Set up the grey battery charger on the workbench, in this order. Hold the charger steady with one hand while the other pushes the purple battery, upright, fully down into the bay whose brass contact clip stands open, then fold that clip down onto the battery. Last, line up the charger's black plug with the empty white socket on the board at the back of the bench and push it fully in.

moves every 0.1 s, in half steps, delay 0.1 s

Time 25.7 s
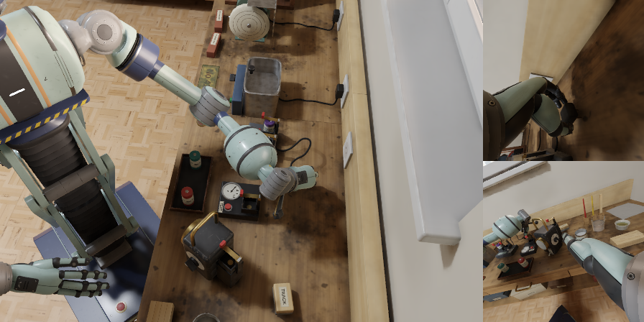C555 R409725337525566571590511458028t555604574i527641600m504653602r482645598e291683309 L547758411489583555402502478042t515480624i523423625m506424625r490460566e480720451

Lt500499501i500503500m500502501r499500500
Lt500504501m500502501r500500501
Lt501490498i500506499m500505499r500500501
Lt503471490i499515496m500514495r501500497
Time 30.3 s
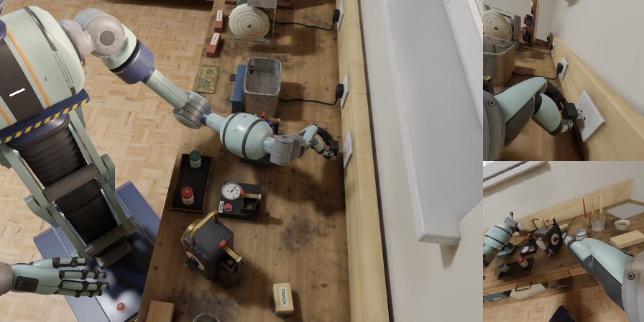C555 R409725337525566571590511458028t555604574i526641601m504653602r482645598e291683309 L573749435577564497496500400029t516474624i523429625m506431624r490456555e466733458

L504502501
L504502501498498500500
L504498503
L504498503
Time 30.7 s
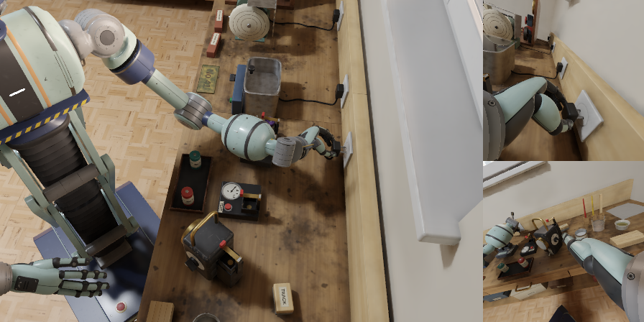C555 R410725337525566571590511458028t555604574i526641601m504653602r482645598e291683309 L574749435577563498498500400029t516474624i523429625m506431624r490456555e467733457

L504498503
L506498501
L506498501
L504498503
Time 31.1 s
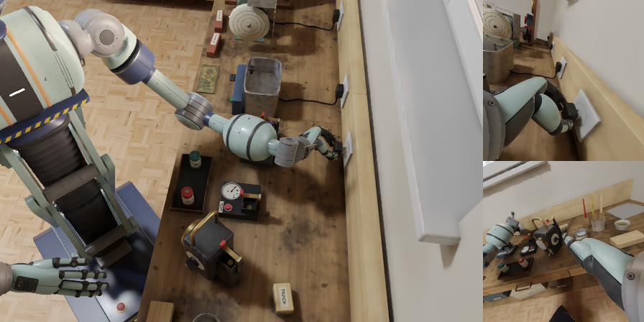C555 R409725337525566571590511458028t555604574i526641601m504653602r482645598e291683309 L576749434577564498498500400029t516474624i523429625m506431624r490456555e468732456

Lt503470489i499519495m500513496r500501501
Lt504466487i498521494m500515495
Lt504462484i498523493m500517494
Li497523492
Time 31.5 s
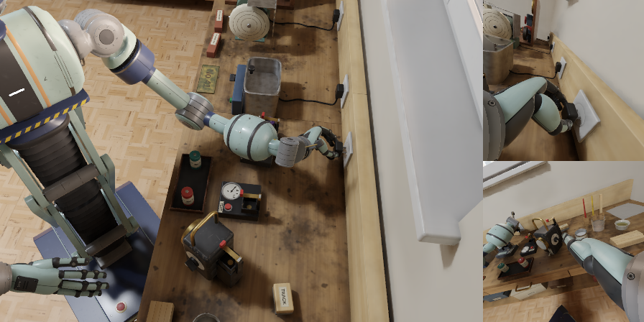C555 R409725337525566571590511458028t555604574i526641600m504653602r482645598e291683309 L576749435577564498498500400029t515474624i523429625m506431625r490457556e468731456

L504498503t505463484
L508498501
L512498500
L514498500
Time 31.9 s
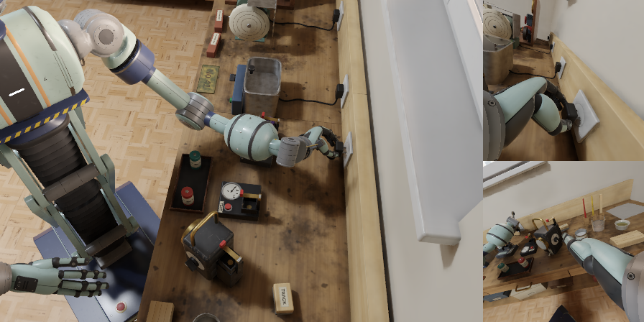C555 R409725337525566571590511458028t555604574i526641600m504653602r482645598e291683309 L577749435577564498498499400028t514473624i523429625m506430625r490457556e468731456

L514500500
L512498500
L514498500
L518500499
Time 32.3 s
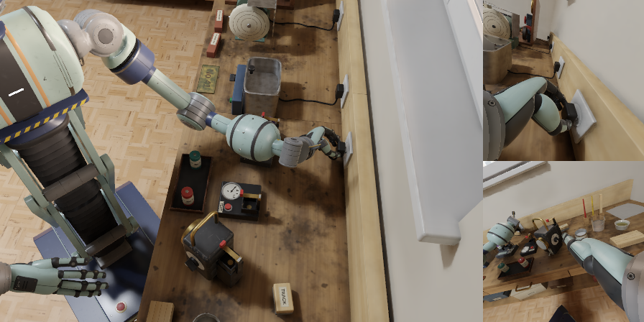C555 R409725337525566571590511458028t555604574i526641600m504653602r482645598e291683309 L578749434577564498498499400028t514473623i523429625m506430625r490457556e470730455

L522500499
L525500498t506463484i499521494m500518493
L529500498
R506500503 L531500499
